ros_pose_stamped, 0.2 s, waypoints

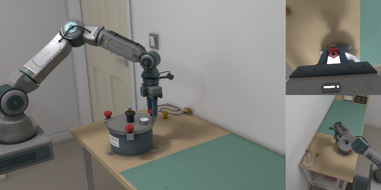R 579 -243 135, 0 0 -100, -13 -99 0, 34. Camera -120 -1379 645, 48 82 -31, 86 -51 -5
pose: {position: {x: 0.5788, y: -0.2435, z: 0.1345}, orientation: {x: -0.998, y: 0.063, z: 0.001, w: 0.001}}
gripper: {position: 0.0339}

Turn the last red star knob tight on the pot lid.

pose: {position: {x: 0.5825, y: -0.2409, z: 0.1344}, orientation: {x: -0.992, y: 0.128, z: -0.003, w: -0.001}}
gripper: {position: 0.0216}
